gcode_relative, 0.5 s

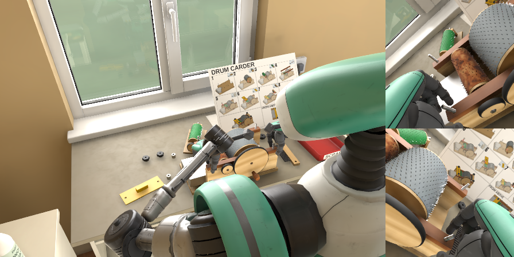R 473 -169 956, -1 -1 -100, 100 -2 -1, 17, tips 15 24 124, 15 69 125, 6 43 74, -10 40 66, -22 39 60. L 473 76 957, 0 1 -100, -100 -1 0, 17, tips 15 -24 124, 16 -70 125, 6 -44 74, -10 -40 66, -21 -39 60. Base. Camera -216 330 1655, 77 -23 -59, -32 -95 -5

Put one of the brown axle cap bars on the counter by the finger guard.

T1 G91 G1 X0.0 Y0.0 Z0.0 A0.0 B0.0 C0.0 S4.0
T1 M100 (thumb) 0.0 8.7 0.8
T1 M100 (index) 1.0 -10.6 -0.2
T2 G91 G1 X0.0 Y0.0 Z0.0 A0.0 B0.0 C0.0 S5.6
T2 M100 (thumb) 0.2 -8.9 0.0
T2 M100 (index) 0.6 7.6 -0.2
